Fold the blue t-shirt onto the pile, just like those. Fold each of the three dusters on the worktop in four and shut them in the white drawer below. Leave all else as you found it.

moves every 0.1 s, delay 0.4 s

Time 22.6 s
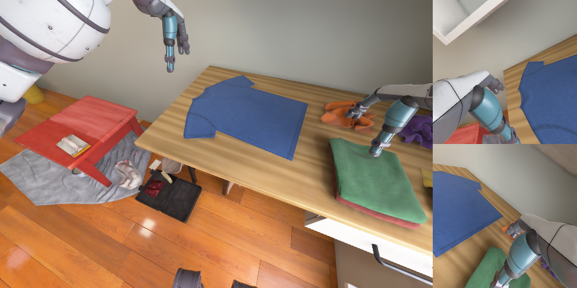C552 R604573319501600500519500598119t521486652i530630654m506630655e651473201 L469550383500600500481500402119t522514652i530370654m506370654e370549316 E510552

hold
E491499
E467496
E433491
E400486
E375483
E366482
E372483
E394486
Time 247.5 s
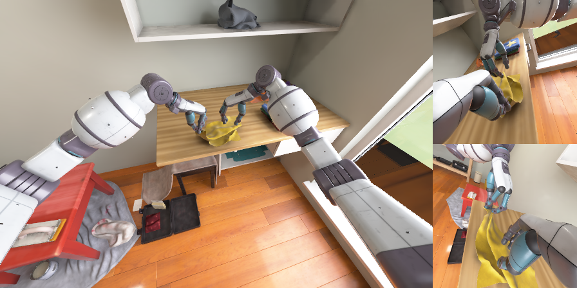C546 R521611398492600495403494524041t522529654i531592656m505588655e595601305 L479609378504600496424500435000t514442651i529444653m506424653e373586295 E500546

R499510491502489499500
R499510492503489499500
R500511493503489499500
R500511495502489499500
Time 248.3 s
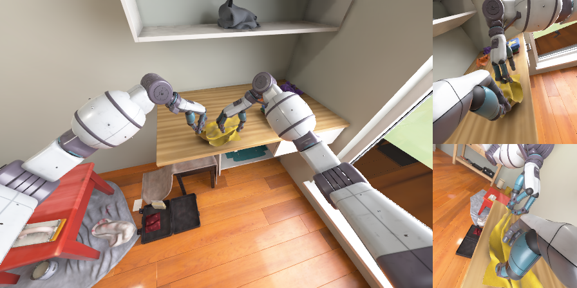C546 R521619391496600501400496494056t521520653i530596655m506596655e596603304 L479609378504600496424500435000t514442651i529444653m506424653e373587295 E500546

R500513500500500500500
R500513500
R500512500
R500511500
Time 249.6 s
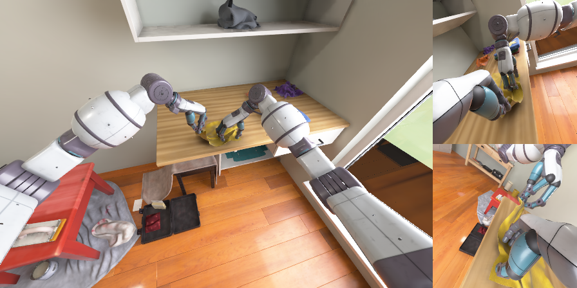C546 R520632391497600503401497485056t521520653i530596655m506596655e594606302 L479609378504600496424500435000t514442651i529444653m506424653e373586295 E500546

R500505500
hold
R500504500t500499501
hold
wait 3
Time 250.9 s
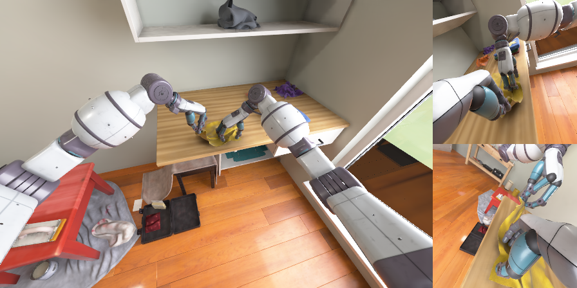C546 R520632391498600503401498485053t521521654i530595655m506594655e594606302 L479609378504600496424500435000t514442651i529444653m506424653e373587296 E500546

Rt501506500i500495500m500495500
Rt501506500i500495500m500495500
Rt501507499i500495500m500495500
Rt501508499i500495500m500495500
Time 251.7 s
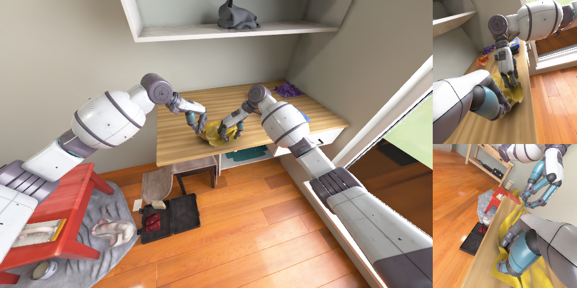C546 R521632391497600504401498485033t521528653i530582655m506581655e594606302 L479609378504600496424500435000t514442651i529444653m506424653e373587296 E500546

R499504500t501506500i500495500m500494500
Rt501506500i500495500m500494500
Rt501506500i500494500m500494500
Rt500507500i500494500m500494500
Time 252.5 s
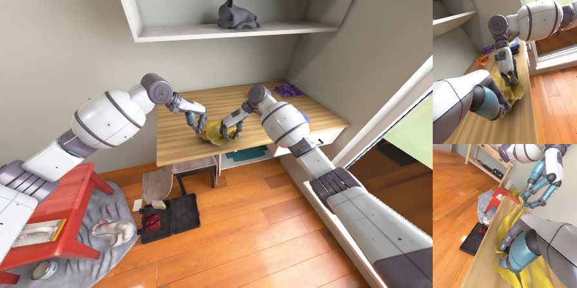C546 R520632391497600503401498485011t521537654i530569655m506568655e594607302 L479609378504600496424500435000t514442651i529444653m506424653e373587296 E500546

Rt501508498i500496499m500497499
Rt503520493i499487495m500493497
Rt504531488i499481491m501490494
Rt504534486i498480491m501489494
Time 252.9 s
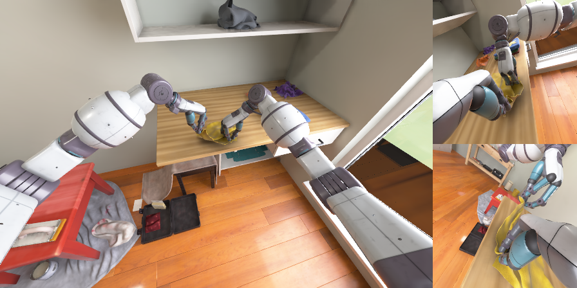C546 R520632391497600503401498485000t520543654i530563655m506562655e594607302 L479609378504600496424500435000t514442650i529444653m506424653e373587296 E500546

Rt505534487
Rt505534487
R499504500i498482492
hold
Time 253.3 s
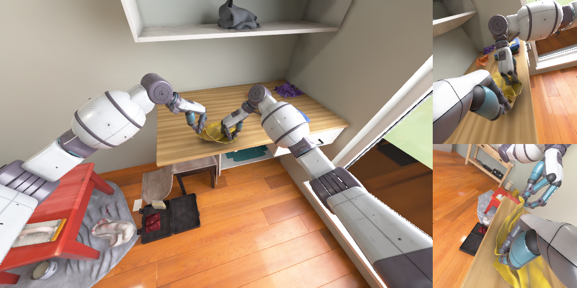C546 R520632391497600503401498485000t520543654i528559654m506560654e594607302 L479609378504600496424500435000t514442650i529444653m506424653e373587296 E500546

R498504499
hold
hold
R498504500
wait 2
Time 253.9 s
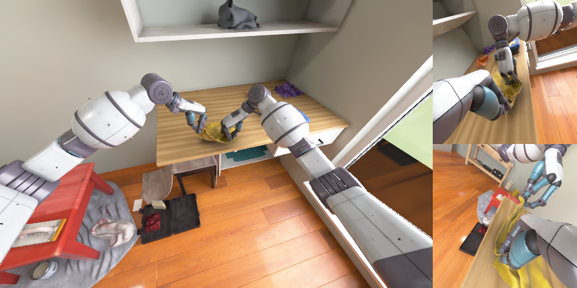C546 R520632391497600503401498485000t520543654i529559654m505558653e594607302 L479609378504600496424500435000t514442650i529444653m506424653e373587296 E500546

R499503500
R498504500
hold
hold
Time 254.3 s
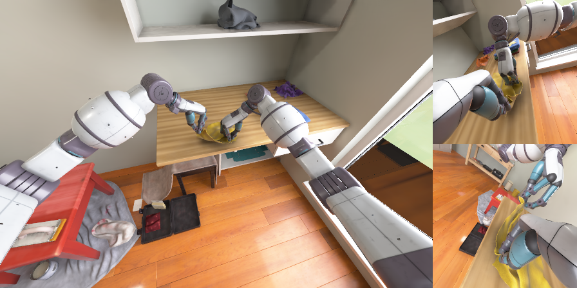C546 R520632391497600503401498485000t520543654i529559654m505558653e594607302 L479609378504600496424500435000t514442650i529444653m506424653e373587296 E500546

R498504500
hold
hold
R499504500
hold
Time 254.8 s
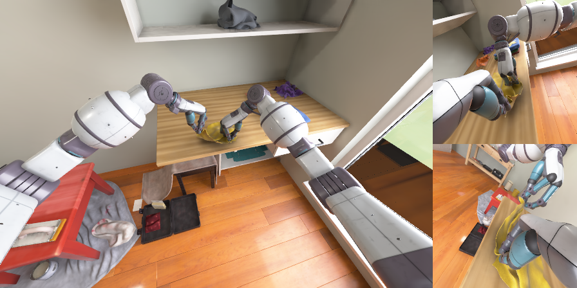C546 R519632391497600503401498485000t520543654i529559654m505558653e594607302 L479609378504600496424500435000t514442650i529444653m506424653e373587296 E500546

hold
hold
R499504500
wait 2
R500497501 L499500500
R500489502501500500500 L497499500501500501500
R501482503 L496498499
R502478503501500500500 L497496499502500501500
R502476503502500501500 L498495498
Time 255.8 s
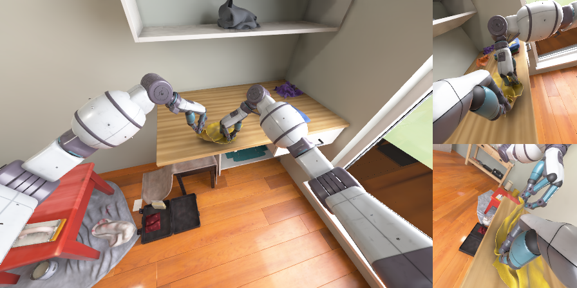C546 R519632391497600503401498485000t520543654i529559654m505558653e593607302 L479609378504600496424500435000t514442650i529444653m506424653e373587296 E500546

R502474505 L498493499502499501500
R503473505502500500500 L498492499502499501500
R503470506502500500500 L498490500502500501500
R503469506502500500500 L499489500502500501500
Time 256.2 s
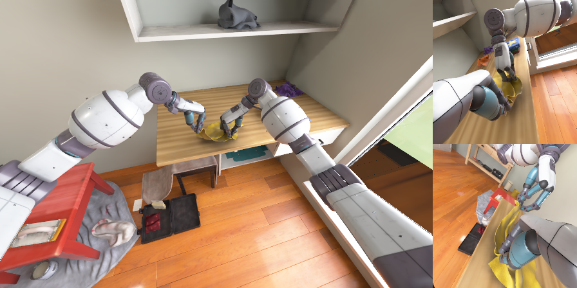C546 R519624392497600505401498485000t520543654i529559654m505558653e594604303 L478608378503600498424501435000t514442650i529444653m506424653e372586295 E500546

R503467507502500501500 L500487499503499501500
R504467508503499502500 L502485499504496502500
R505466508504497504500 L503482499505493504500
R505465508505496505500 L505479498506492504500
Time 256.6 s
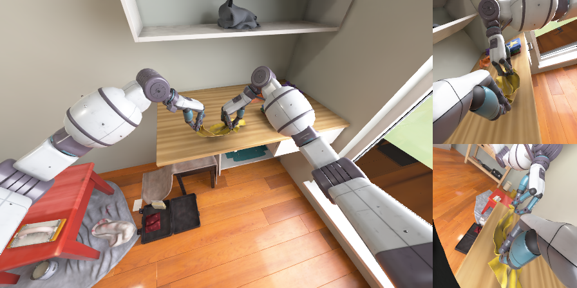C546 R520612394496600508401498485000t520543654i529559654m505558653e595600306 L477604377501600501424502435000t514442650i529444653m506424653e371585295 E500546

R505464509505497506500 L506476498506492504500t509490497i500507497m500502500
R505464510505497505500 L507474498506492504500t509487495i500509496
R505464511505497505500 L509471498506492505500t509484494i499511495m501503499
R505465511505496505500 L511469498506492505500t509482493m501504498
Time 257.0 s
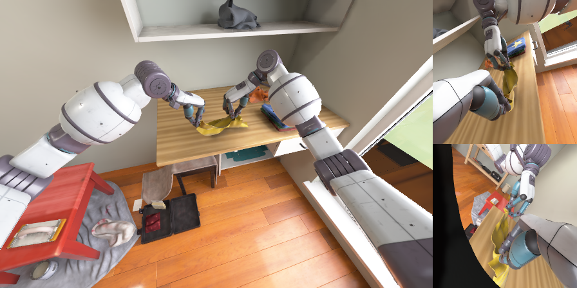C546 R522598397492599513402495482000t520543654i529559654m505558653e595594310 L478598377498600507429503430000t514442650i529444653m506424653e371582296 E500546

R506466511504496505500 L512466498505492504500t510480491i499509494m500505498
R506466511504497505500 L513465498505492504500t511479491i501510494m500505498e515481520
R505467511505497505500 L514464498505493504500t511482492i503508495m500504498e517478521
R504469511505497504500 L514464497505493504500t510490496i504503498m500501499
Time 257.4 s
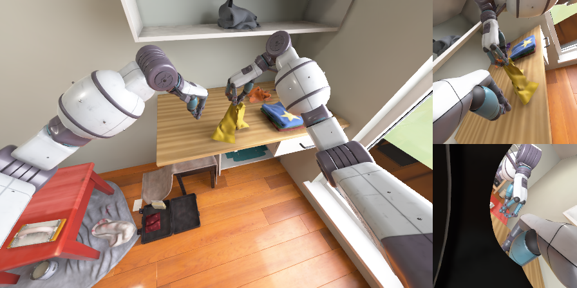C546 R524583402484597519403489477000t520543654i529559654m505558653e595588313 L481586377491598515437506423000t514441650i528445652m506425653e374578301 E500546

R504470511504498504500 L514465497505493503500t508498499i503499501m500499500
R504472510503498504500 L513466498504494503500t505506502i501493503m500497501
R505474510504498504500 L513467499504495503500t504508503i501493503
R504476509504498503500 L512470499504495503500m500498501
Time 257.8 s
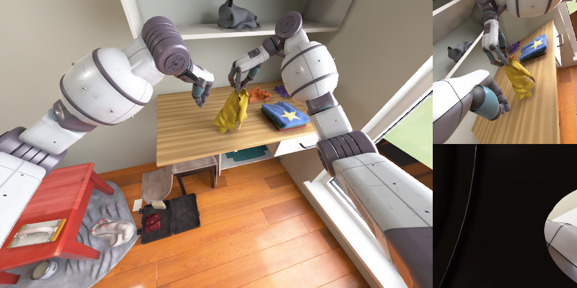C546 R526569407476594525406484471000t520543654i529559654m505558653e593581317 L486572376484596521445509417000t514438649i529445651m506425653e381571309 E500546

R504480507503498502500 L511474498503495503500t504506502
R502487504 L506484499t503511503i502492504
L503494500t503509503m500503501
Lt502507502m500504500
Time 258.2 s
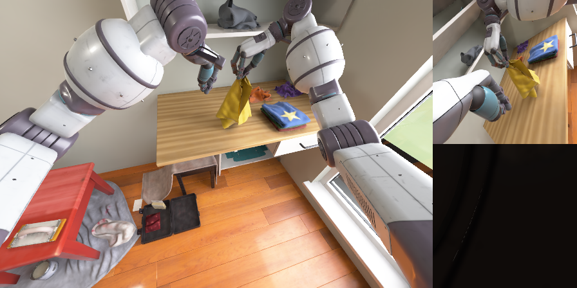C546 R527557411470591529408480467000t520543654i529559654m505558653e592574320 L491558376478594525452513413000t515440649i531443652m506422654e390562317 E500546

Lt501502501i500499500m500505500
Lt501500501i499500500m500505500
Lt502500501m500505500
Li499501500m500505500
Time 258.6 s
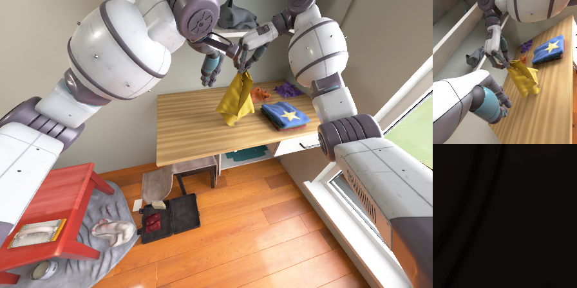C546 R528553412468590530409479465000t520543654i529559654m505558653e590570322 L493552375475593526455513412000t518449652i533435656m506423655e395557321 E500546

Lt501499500i499501499m500505500
Lt501499500i499501499m500505500
Lt502496498i499504498m500501499
Lt503485494i499511495m501503497
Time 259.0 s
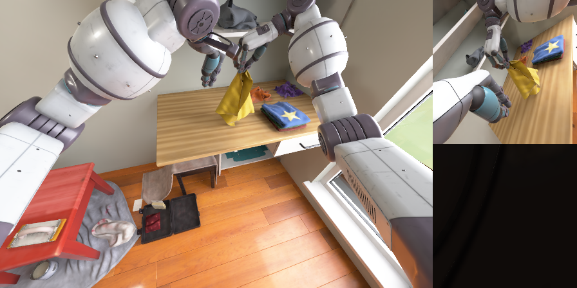C546 R528553412468590530409479465000t520543654i529559654m505558653e590570322 L493552375475593526455513412000t519450653i532434656m506429655e395557321 E500546

Lt503484494i499512495m501503497
Lt502493498i499506498m500501500
Lt501502500i499501500m500498501
Li499501500
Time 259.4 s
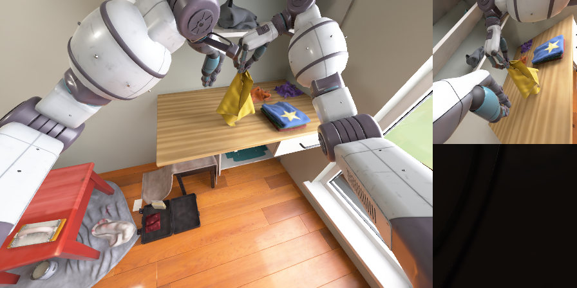C546 R528553412468590530409479465000t520543654i529559654m505558653e591570322 L493552375475593526455513412000t520448652i531436655m506434654e395557320 E500546

Lt501501500
hold
hold
hold
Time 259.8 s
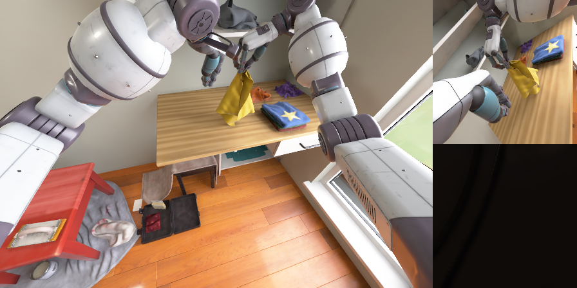C546 R528553412468590530409479465000t520543654i529559654m505558653e591570322 L493552375475593526455513412000t520448652i531436655m506433653e395557320 E500546

hold
hold
hold
Li499502499
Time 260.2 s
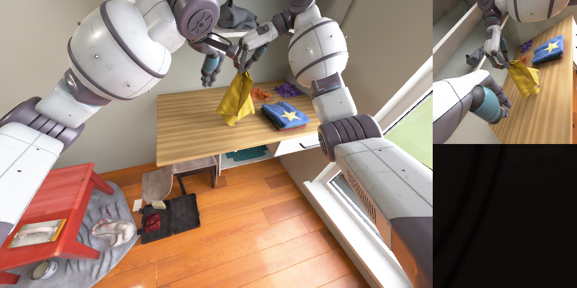C546 R528553412468590530409479465000t520543654i529559654m505558653e591570322 L493552375475593526455513412000t519449652i531436655m506432654e395557320 E500546

hold
L500500500501501500500i500501499m500499500
R500496500 L499500499503504498500t501507501i501493501m499492501
R500493500 L498500498504507497500t501522502i501482502m500485501
R499490499 L498500497506508496500t501531502i500468501m500473501e480508488
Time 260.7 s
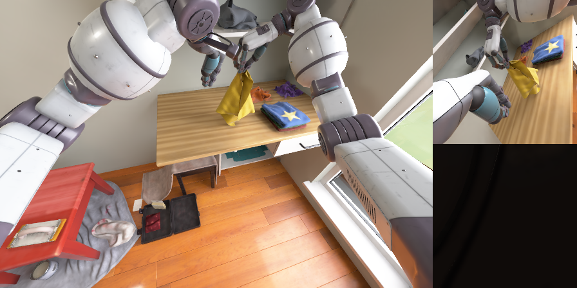C546 R528553412468590530409479465000t520543654i529559654m505558653e591570322 L493552375475593526455513412000t519449652i531436655m506432654e395557320 E500546

R499489499 L498500497506509495500t501525500i499474500
R499488499 L498501497507510495500i498484498m500486499
R499488499 L498502498507511495500m500495499
R499488499 L498502498507511495500m500498500
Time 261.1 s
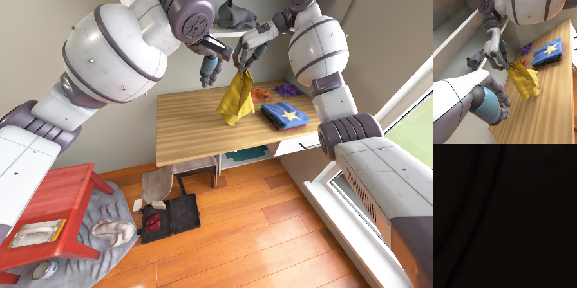C546 R528552412468590530409479465000t520543654i529559654m505558653e590569322 L493552375479593531451517415011t520458653i532429656m506424654e392559319 E500546

R499487499 L498501498508510495500
R498487498 L498501497508510495500
R498487498 L498501497508510494500
R498486498e501490502 L498502498509511494500
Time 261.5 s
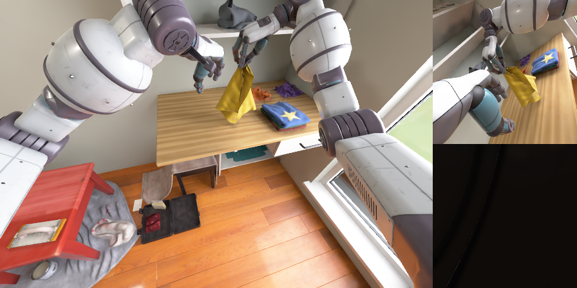C546 R527547412468590530409479465000t520543654i529559654m505558653e590567323 L493552374490590542441528424059t521482653i530402655m506402654e384564313 E500546

R498486498 L497503498509511494500
R498485498 L497502498509510494500
R496486497 L497502498510509493500
R496485497 L498502499510509493500
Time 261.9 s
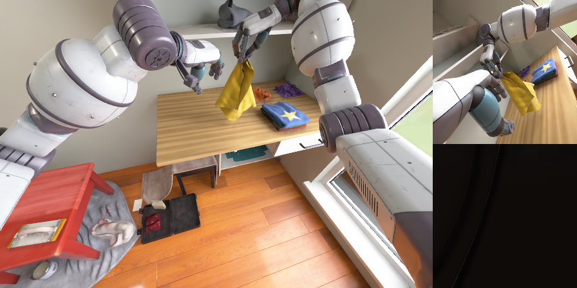C546 R527542411468590530409479465000t520543654i529559654m505558653e589563324 L493552374503585552433540437061t521483653i530402654m506402655e375570305 E500546

R496486497 L497504499510509493500
R497485497 L498503499510509492500
R497486497 L498504500511509492500
R496486497500500501500 L498504500511508492500
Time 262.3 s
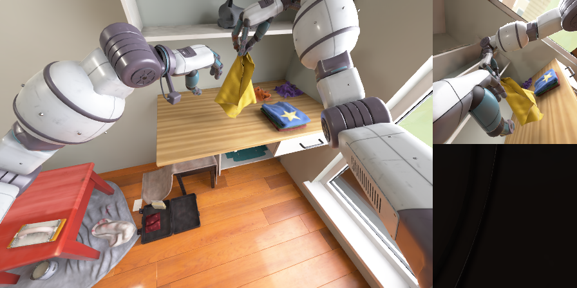C546 R526536410468590530409479465000t520543654i529559654m505558653e589559325 L493552373518577561429554454061t521483653i530402654m506402655e368576296 E500546

R495486497501500501500 L497504500511507491500
R495486496 L497503500511506490500
R495486496502500500500 L497504501511506490500
R494487496 L498504501511505489500
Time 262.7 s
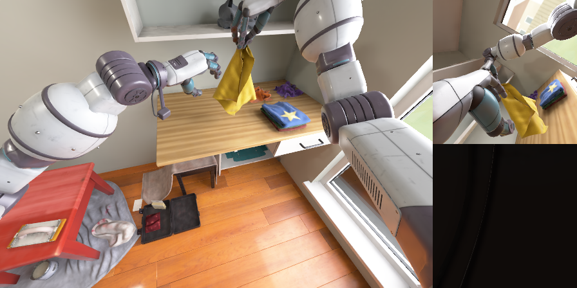C546 R524530409468590530409479465000t520543654i529559654m505558653e588556326 L493553373534565568431566472061t521483653i530402654m506402655e361582286 E500546

R493487495502500501500 L498504502511504489500
R492486495 L499505502511504488500
R493486495502500501500 L498505503511503487500
R492487495 L499506502511502486500
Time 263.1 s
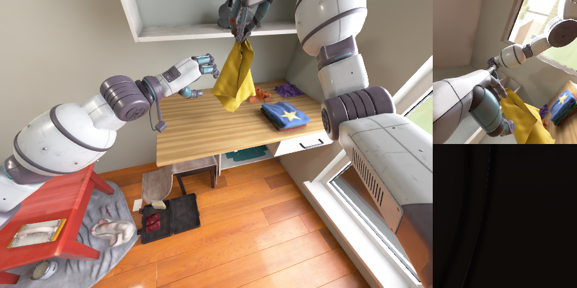C546 R522524408468589531409479465000t520543654i529559654m505558653e587553326 L492553373548548573438578489061t521483653i530402654m506402655e358589278 E500546

R492488495502500501500 L499506503511500486500
R491488494 L499505503511499486500
R491488494502500500500 L500505503511499485500
R491489494502500500500 L500505503511499485500
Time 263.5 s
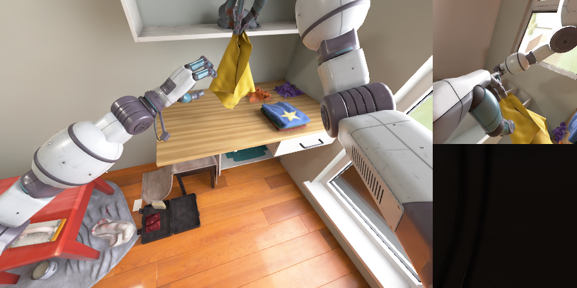C546 R519518406467588533409479464000t520543654i529559654m505558653e585551327 L492554373559527576453588505061t521483653i530402654m506402655e361600271 E500546

R490489494 L500505504511497485500
R490490494501499501500 L501505504510496484500
R490489494502499501500 L502506504509496484500
R491490494502500501500 L502505504509496485500
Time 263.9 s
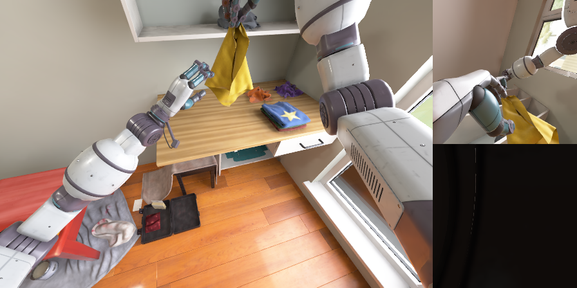C546 R515513404466587536409480464000t520543654i529559654m505558653e584550328 L491554374563503578471594520061t521483653i530402654m506402655e373617266 E500546

R490490494 L502504504509495486500
R490492495501500500500 L502504503509494486500
R490492495502500500500 L502504503508494487500
R491493495 L502503504508494488500
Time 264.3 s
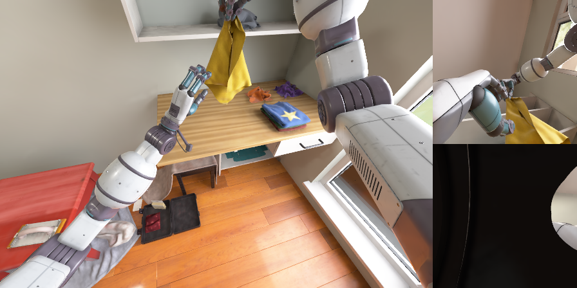C546 R511509401466586537409480463000t520543654i529559654m505558653e582548328 L491555375558478578491594533061t521483653i530402654m506402655e389632262 E500546

R492493494501500501500 L502502504507494489500
R492493495501500501500 L502502503507494489500
R492494495 L502502503506495490500
R492494496501500500500 L502502503506495491500
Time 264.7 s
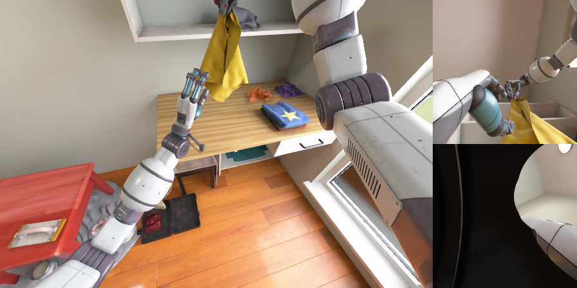C546 R507505399466585539409481463000t520543654i529559654m505558653e580547329 L491556376546458578507589544061t521483653i530402654m506402655e407642260 E500546

R493495496 L502501503505495493500
L501501501503497495500
R499499499 L500500500501499498500
L500500500
